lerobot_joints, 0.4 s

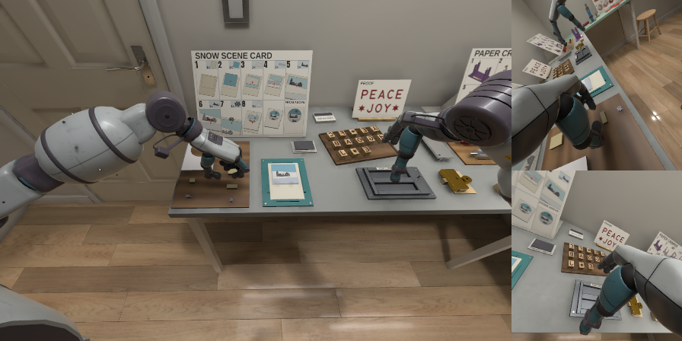R joints 77 53 -45 125 -136 90 -127, 680 -217 156, 0 0 -100, 100 0 0, 119, tips 21 -14 152, 30 130 154, 6 130 155. L joints 54 61 -32 122 84 -69 -27, 559 218 53, -3 -2 -100, -34 94 -1, 15, tips 24 -33 133, 26 -83 135, 9 -54 93. Torso joints 429. Base. Head 17 51. Camera 213 22 557, 61 18 -77, 29 -96 0
{"right_j1.pos": 76.9, "right_j2.pos": 52.9, "right_j3.pos": -44.8, "right_j4.pos": 124.7, "right_j5.pos": -135.6, "right_j6.pos": 90.2, "right_j7.pos": -126.5, "right_grip.pos": 100, "right_thumb_x.pos": 21.3, "right_thumb_y.pos": -13.5, "right_thumb_z.pos": 151.9, "right_index_x.pos": 29.9, "right_index_y.pos": 129.6, "right_index_z.pos": 153.6, "right_middle_x.pos": 5.7, "right_middle_y.pos": 130.2, "right_middle_z.pos": 154.5, "left_j1.pos": 54.3, "left_j2.pos": 60.8, "left_j3.pos": -32.1, "left_j4.pos": 122.4, "left_j5.pos": 84.4, "left_j6.pos": -68.6, "left_j7.pos": -26.6, "left_grip.pos": 13, "left_thumb_x.pos": 23.7, "left_thumb_y.pos": -33.2, "left_thumb_z.pos": 133.3, "left_index_x.pos": 25.5, "left_index_y.pos": -83.4, "left_index_z.pos": 135.2, "left_middle_x.pos": 8.8, "left_middle_y.pos": -54.2, "left_middle_z.pos": 93.3, "t1.pos": 428.8, "forward.pos": 0.0, "left.pos": 0.0, "turn_left.pos": 0.0, "pan.pos": 16.7, "tilt.pos": 50.6}

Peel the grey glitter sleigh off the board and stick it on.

{"right_j1.pos": 77.0, "right_j2.pos": 52.9, "right_j3.pos": -44.8, "right_j4.pos": 124.7, "right_j5.pos": -135.6, "right_j6.pos": 90.3, "right_j7.pos": -126.5, "right_grip.pos": 100, "right_thumb_x.pos": 21.2, "right_thumb_y.pos": -13.5, "right_thumb_z.pos": 151.9, "right_index_x.pos": 30.0, "right_index_y.pos": 129.5, "right_index_z.pos": 153.6, "right_middle_x.pos": 5.7, "right_middle_y.pos": 130.2, "right_middle_z.pos": 154.5, "left_j1.pos": 47.2, "left_j2.pos": 69.5, "left_j3.pos": -27.5, "left_j4.pos": 123.6, "left_j5.pos": 91.7, "left_j6.pos": -64.0, "left_j7.pos": -32.4, "left_grip.pos": 13, "left_thumb_x.pos": 23.9, "left_thumb_y.pos": -32.7, "left_thumb_z.pos": 133.4, "left_index_x.pos": 25.8, "left_index_y.pos": -80.7, "left_index_z.pos": 135.0, "left_middle_x.pos": 8.8, "left_middle_y.pos": -54.3, "left_middle_z.pos": 92.3, "t1.pos": 428.8, "forward.pos": -0.1, "left.pos": -0.1, "turn_left.pos": 0.0, "pan.pos": 16.6, "tilt.pos": 50.6}
